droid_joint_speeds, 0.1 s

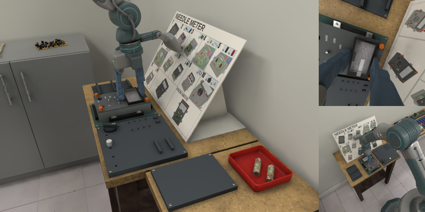R joints 8 43 95 -1 35 96, 639 -84 42, 10 -3 -99, 97 -22 11, 53. Torso joints 162. Base. Camera 282 -766 431, 46 73 -50, 84 -55 -3

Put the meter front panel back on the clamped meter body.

[0.00, 0.01, 0.00, 0.00, 0.00, 0.00, 0.30, 0.000, 0.000, 0.000, 0.00]
